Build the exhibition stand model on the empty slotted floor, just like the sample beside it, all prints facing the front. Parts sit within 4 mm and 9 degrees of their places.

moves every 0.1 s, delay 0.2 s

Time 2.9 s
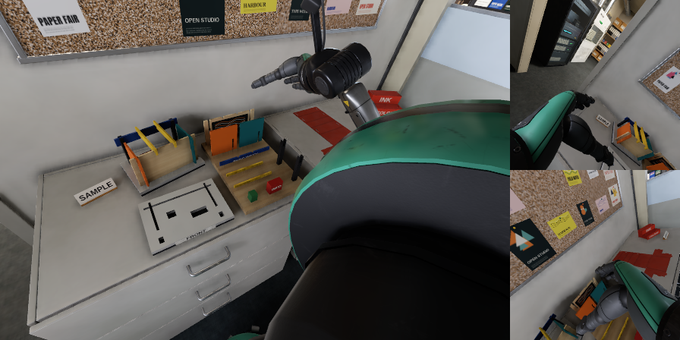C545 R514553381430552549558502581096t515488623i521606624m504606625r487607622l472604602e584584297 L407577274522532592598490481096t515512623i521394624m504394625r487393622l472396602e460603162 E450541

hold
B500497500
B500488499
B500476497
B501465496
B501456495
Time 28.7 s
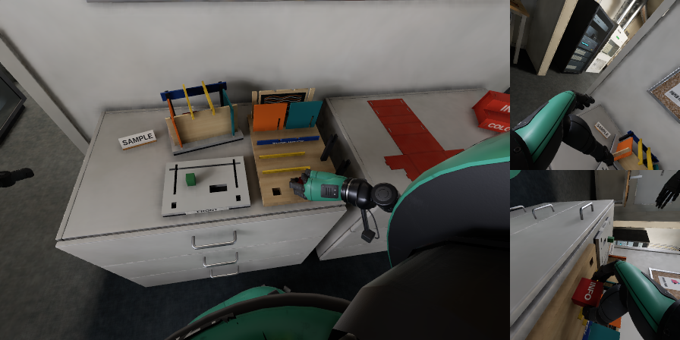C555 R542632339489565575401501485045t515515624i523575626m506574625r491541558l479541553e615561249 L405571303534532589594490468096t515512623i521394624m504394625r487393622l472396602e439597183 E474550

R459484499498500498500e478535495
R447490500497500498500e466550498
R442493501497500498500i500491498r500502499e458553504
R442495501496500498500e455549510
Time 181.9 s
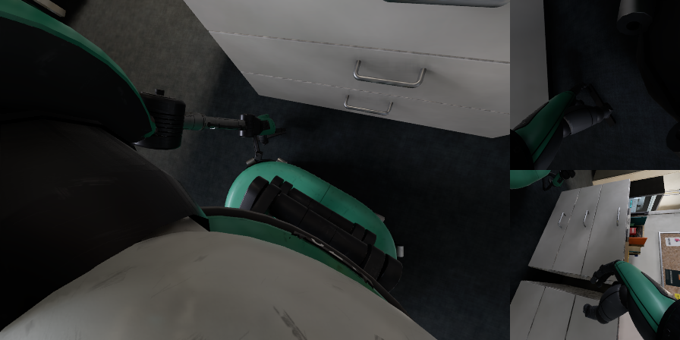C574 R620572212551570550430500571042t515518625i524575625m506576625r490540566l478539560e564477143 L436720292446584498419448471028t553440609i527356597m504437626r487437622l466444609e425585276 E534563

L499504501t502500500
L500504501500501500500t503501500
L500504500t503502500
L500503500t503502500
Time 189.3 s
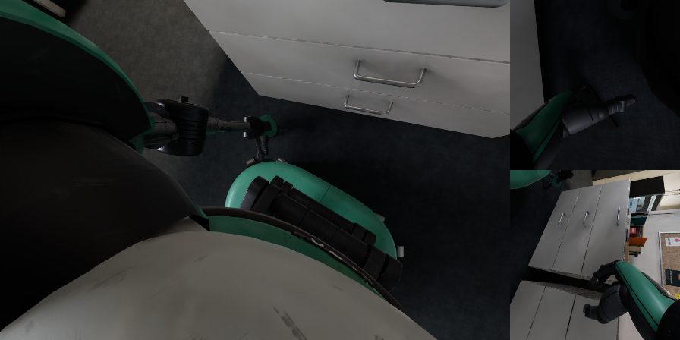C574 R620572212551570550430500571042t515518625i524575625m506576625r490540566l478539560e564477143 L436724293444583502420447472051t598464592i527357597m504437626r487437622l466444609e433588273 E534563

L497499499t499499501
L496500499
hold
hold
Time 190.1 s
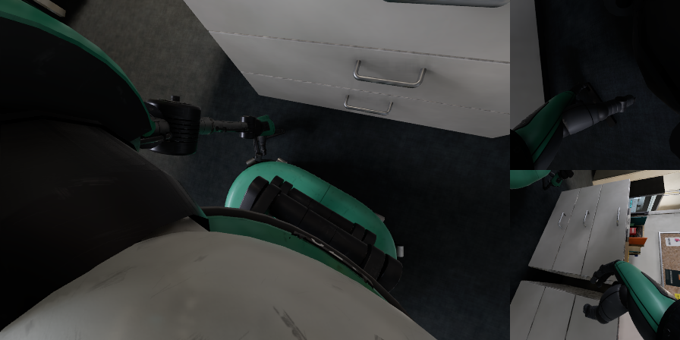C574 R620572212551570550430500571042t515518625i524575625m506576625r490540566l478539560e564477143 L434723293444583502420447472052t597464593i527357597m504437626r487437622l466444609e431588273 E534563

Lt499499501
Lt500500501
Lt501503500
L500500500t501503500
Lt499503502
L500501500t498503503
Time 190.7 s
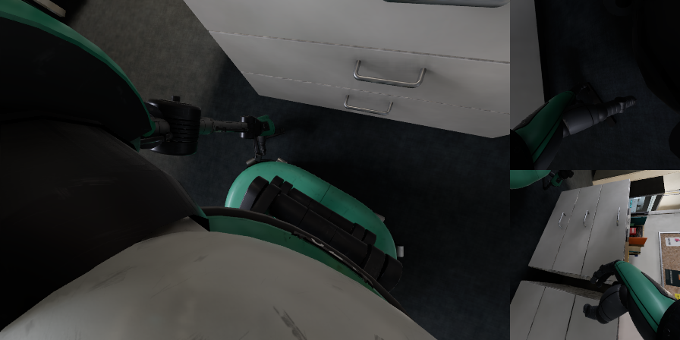C574 R620572212551570550430500571042t515518625i524575625m506576625r490540566l478539560e564477143 L434723293444583502420447472054t598466593i527357597m504437626r487437622l466444609e431588273 E534563

Lt498503503
Lt498503503
Lt497503503
L500500500t497503503
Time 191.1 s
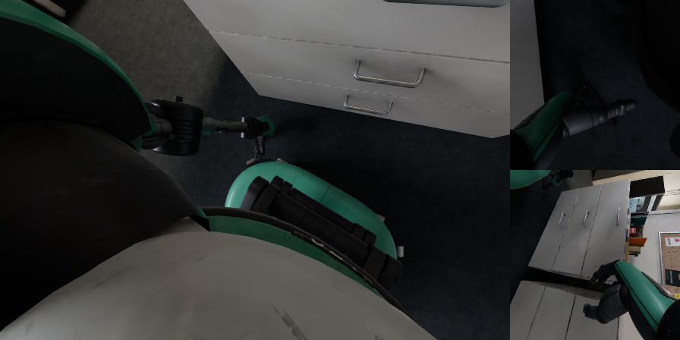C574 R620572212551570550430500571042t515518625i524575625m506576625r490540566l478539560e564477143 L434724293444583502420447472057t595469597i527357597m504437626r487437622l466444609e432588273 E534563

L500501500
Lt500503500
L500500500t500502500
Lt499500501i500501501
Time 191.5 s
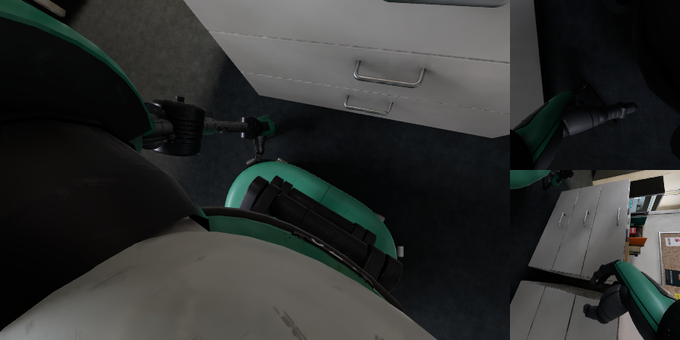C574 R620572212551570550430500571042t515518625i524575625m506576625r490540566l478539560e564477143 L435724293444583502420447472060t593472600i527357597m504437626r487437622l466444609e434589273 E534563

Lt499498501i500501502
Lt499497501
Lt499499501i501501501
Li501499498
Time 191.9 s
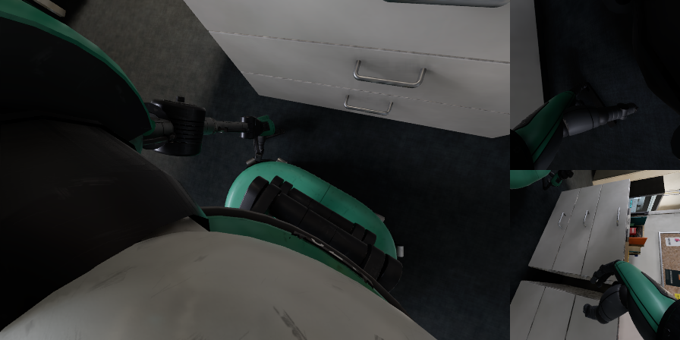C574 R620572212551570550430500571042t515518625i524575625m506576625r490540566l478539560e564477143 L435724293444583502420447472060t592472600i527357598m504437626r487437622l466444609e433588273 E534563

Lt499502501i501499498
L500500499500499500500
hold
Li499500500
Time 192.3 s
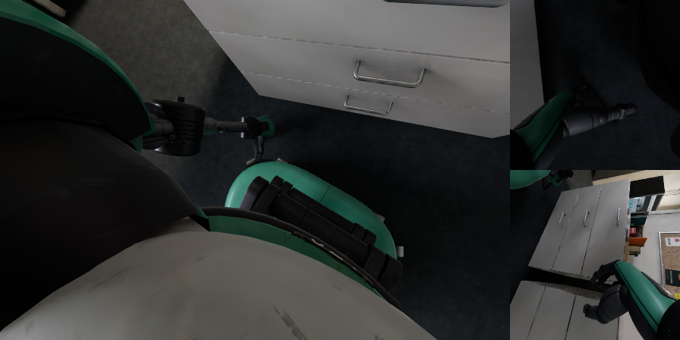C574 R620572212551570550430500571042t515518625i524575625m506576625r490540566l478539560e564477143 L434724293444583502420447472060t591472601i527356596m504437626r487437622l466444609e433588273 E534563

L501500500i499501502
L501501500
Li499501502
L501500500i500499499
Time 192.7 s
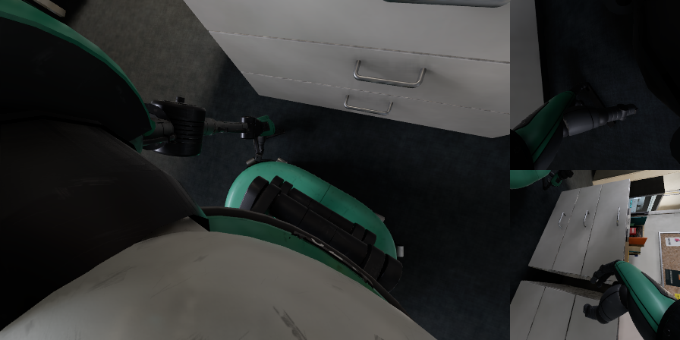C574 R620572212551570550430500571042t515518625i524575625m506576625r490540566l478539560e564477143 L435724293445583501420447472061t591473602i526357597m504437626r487437622l466444609e434589273 E534563

L501500500
hold
Li501499499
Li502499499
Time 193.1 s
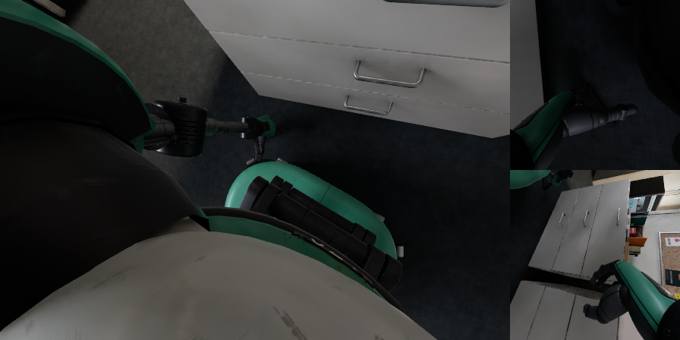C574 R620572212551570550430500571042t515518625i524575625m506576625r490540566l478539560e564477143 L435724293445583502420447472061t591473602i526356596m504437626r487437622l466444609e434589273 E534563

hold
Li503499499
Lt487492508i503496495
Li502496494
L500501500t488493507i501496493
Lt492495503i499496493
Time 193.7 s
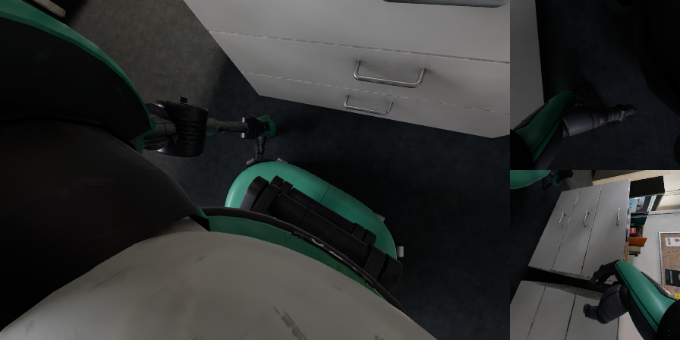C574 R620572212551570550430500571042t515518625i524575625m506576625r490540566l478539560e564477143 L435724293445583501420447472057t581468608i529353593m504437626r487437622l466444609e434589273 E534563

Li497496493
L500500500i496496493
Lt499498500
Lt500499500i500501501
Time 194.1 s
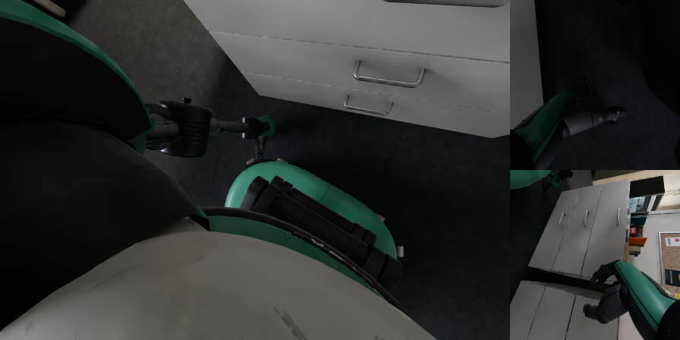C574 R620572212551570550430500571042t515518625i524575625m506576625r490540566l478539560e564477143 L435725293445583501420447472054t574463611i526351590m504437626r487437622l466444609e436589273 E534563

Lt500500501i502502503
Li502502503
Lt500501500i504499499
Lt500502500i505498496
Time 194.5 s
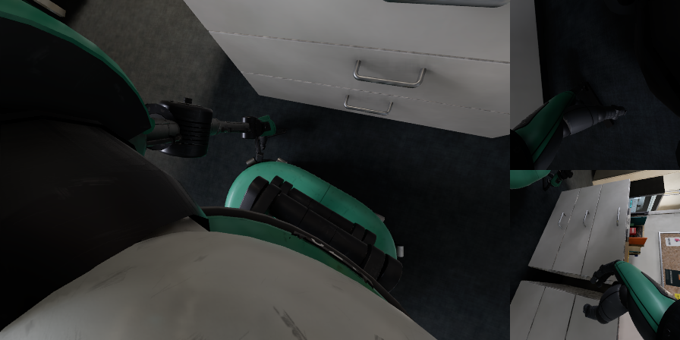C574 R620572212551570550430500571042t515518625i524575625m506576625r490540566l478539560e564477143 L435725293445583502420447472052t574463611i526353593m504437626r487437622l466444609e436589273 E534563

Lt500501500i505497495
Lt499500500i502500499
L500499499499500500500i498504506
L500493499t499499500i496505507
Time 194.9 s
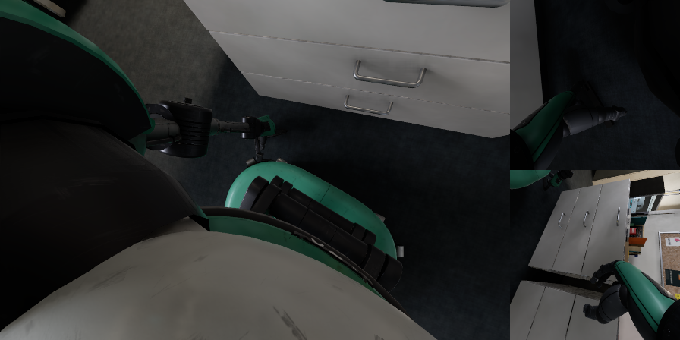C574 R620572212551570550430500571042t515518625i524575625m506576625r490540566l478539560e564477143 L435725293444583501420447472055t573464611i531351589m504437626r487437622l466444609e436589272 E534563

L501486500499499500500i496505506
L503483497495499501500
L505484492490499501500t500500501i499501501
L504487490488499501500
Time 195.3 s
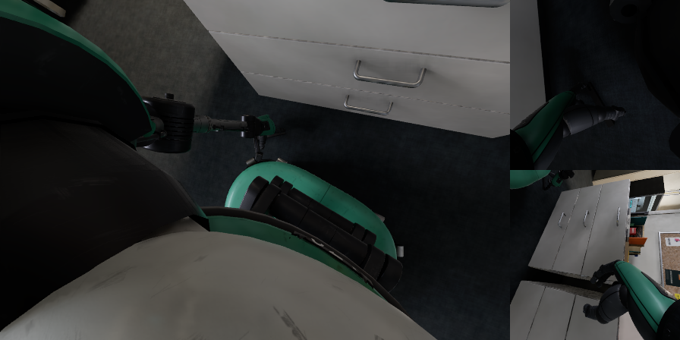C574 R620572212551570550430500571042t515518625i524575625m506576625r490540566l478539560e564477143 L436721292444583499420446473051t572463611i527357597m504437626r487437622l466444609e425586276 E534563

L503489491490499501500t498499500
L502493495494499501500t486500506l500501500
Lt484500507l499501500
Lt486501506l499500500
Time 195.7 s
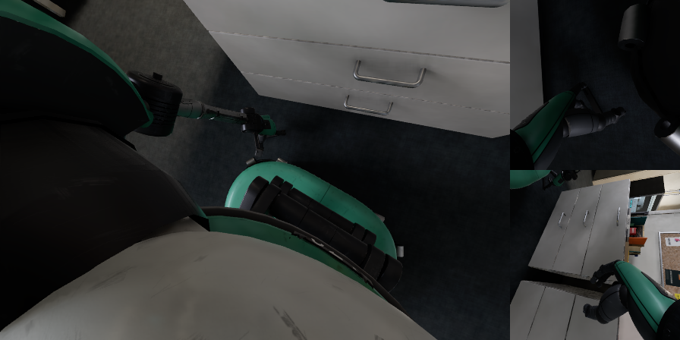C574 R620572212551570550430500571042t515518625i524575625m506576625r490540566l478539560e564477143 L437716289443581487422442479049t569462614i526357597m504437626r487437622l466445609e423582284 E534563

Lt485501505l499500500
L500500500t490499502m499496502r500495501l497497500
Lt512477488m499442500r496445496l491462497
Lt521455469m500414480r495420477l494436479
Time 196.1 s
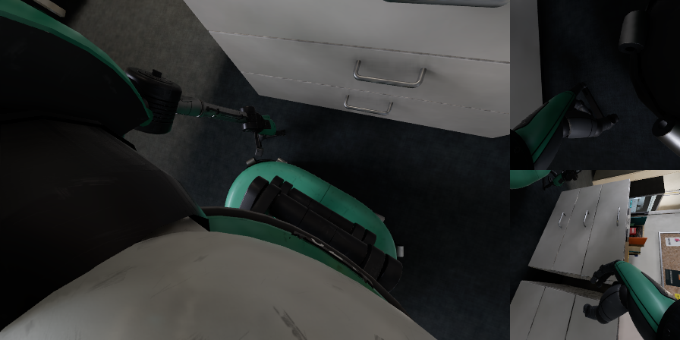C574 R620572212551570550430500571042t515518625i524575625m506576625r490540566l478539560e564477143 L437716289443581487422441479051t549463621i526357597m504437626r487436622l464444609e423582284 E534563

Lt508442458r496433474l497444478
Lt490453465m501465478l505471481
Lt486474480m501490491r500492492l503491492
Lt494492493m500494494r500497497l503496496
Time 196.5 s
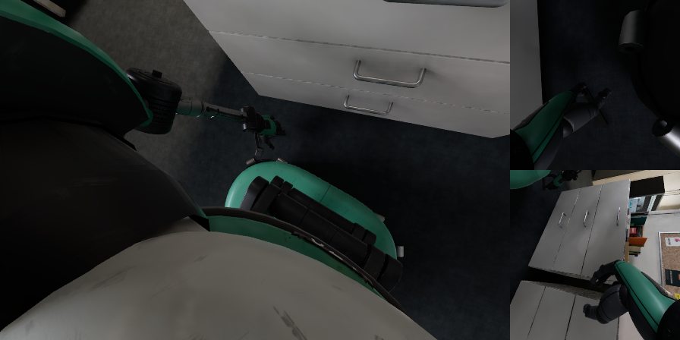C574 R620572212551570550430500571042t515518625i524575625m506576625r490540566l478539560e564477143 L437716289443581487422441479036t566406581i526357597m504352608r482358601l457382590e423582284 E534563

Lt496498500l501497497
hold
Lt497499501
L500501500t499499499
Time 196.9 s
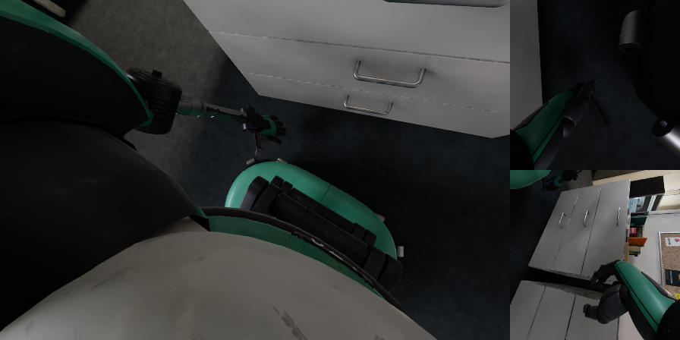C574 R620572212551570550430500571042t515518625i524575625m506576625r490540566l478539560e564477143 L437716289443581487422441479030t557397575i526357597m504347602r482355598l460377585e423582284 E534563

L501504500t499499499
L501506501
L501506501t501500500
L500505501
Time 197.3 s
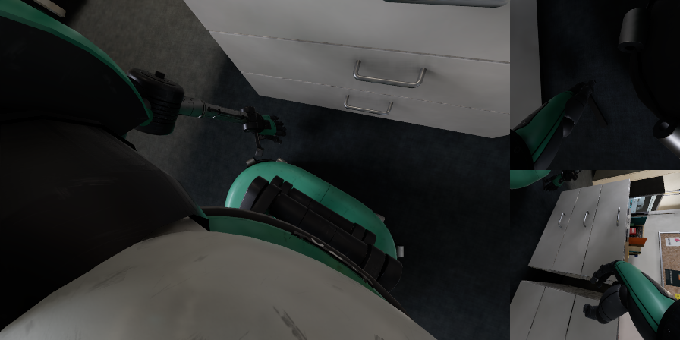C574 R620572212551570550430500571042t515518625i524575625m506576625r490540566l478539560e564477143 L437718289443581487422441479029t556396574i526357597m504347602r482355598l460377585e425583283 E534563

L501504500t499500500
L500503500t497499500
Lt496499500
L500501500t496499500
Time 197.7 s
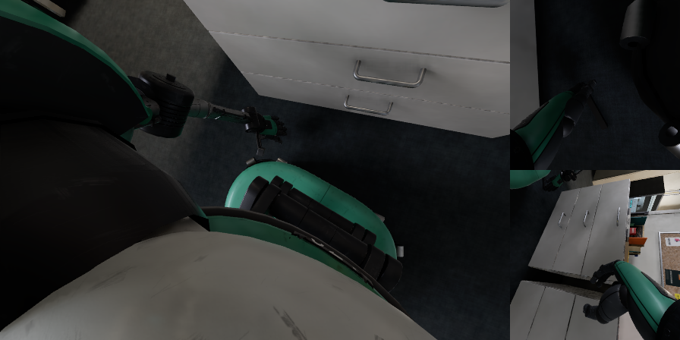C574 R620572212551570550430500571042t515518625i524575625m506576625r490540566l478539560e564477143 L437719289443581487422441479029t556396574i526357597m504347602r482355598l460377585e429584282 E534563

Lt501500500
L500500500
hold
hold
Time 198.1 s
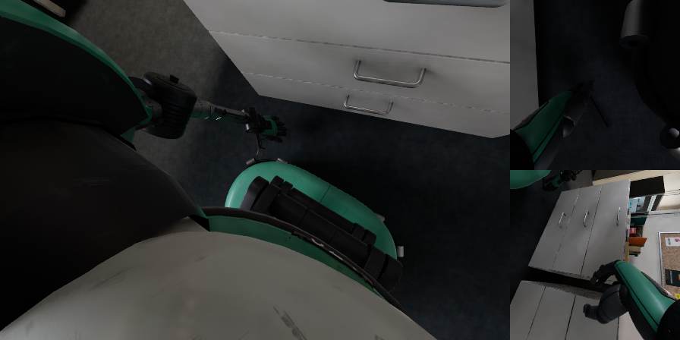C574 R620572212551570550430500571042t515518625i524575625m506576625r490540566l478539560e564477143 L437720289443581487422441479029t555396574i526357597m504347602r482355598l460377585e429585282 E534563

hold
Lt501500500
L500501500
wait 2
Lt499500500
